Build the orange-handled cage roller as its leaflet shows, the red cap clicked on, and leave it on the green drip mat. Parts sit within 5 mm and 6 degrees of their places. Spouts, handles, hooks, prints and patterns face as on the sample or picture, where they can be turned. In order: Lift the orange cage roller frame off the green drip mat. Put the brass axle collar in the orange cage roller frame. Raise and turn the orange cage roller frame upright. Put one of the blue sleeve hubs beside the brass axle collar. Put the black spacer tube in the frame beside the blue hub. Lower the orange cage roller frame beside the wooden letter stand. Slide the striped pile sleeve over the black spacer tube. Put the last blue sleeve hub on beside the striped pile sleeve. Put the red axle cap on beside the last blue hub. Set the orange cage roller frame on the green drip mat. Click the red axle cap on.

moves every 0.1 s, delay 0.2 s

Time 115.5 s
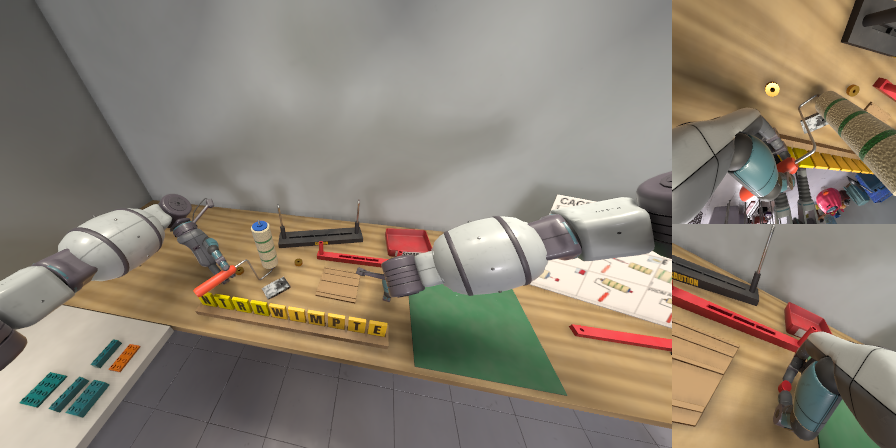C538 R542658362497600502541500591004t524539633i527574635m509554587e630545313 L418633359575506434504400496021t521463653i529423654m507422654e363583281

R469470507m500501499e481485515
R460471510e470486521
R454474510e464488524
R451474511e460487524
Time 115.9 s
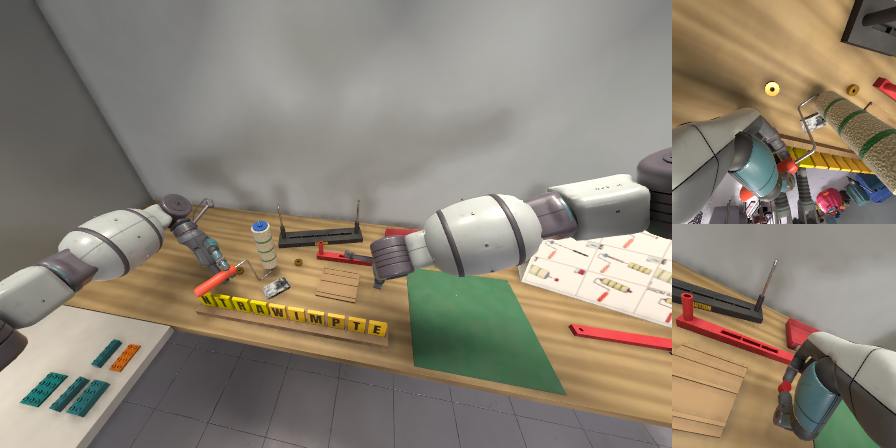C538 R530644365497600501540500591005t524539633i527573635m509555585e622538319 L418633359575506434505400496021t521463653i529423654m507422654e363583281

R451474510e460487522
R452473511e458487520
R452474511t501503499i500497499
R452474511m500500499
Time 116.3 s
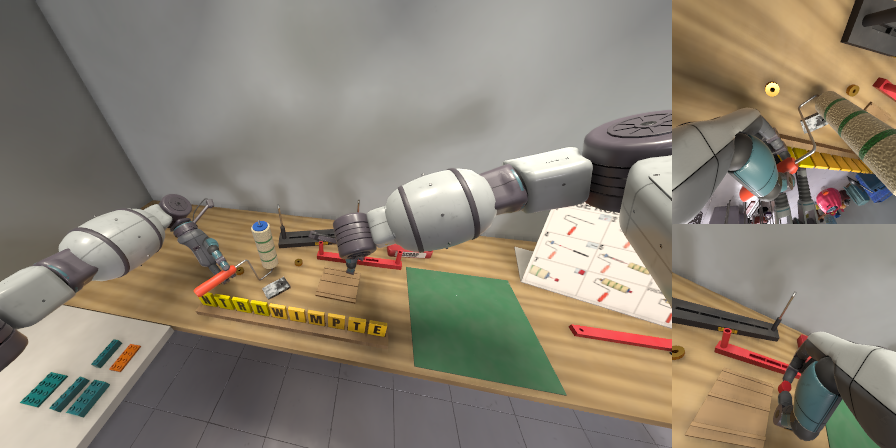C538 R509633369498600501540500591005t524539633i527573635m509555585e604533328 L418633359575506434504400496021t521463653i529423654m507422654e363583281

R451473509t501504499
R452473508i501496499m500500498
R452473507m500500497
R452472507501500500500e456486508
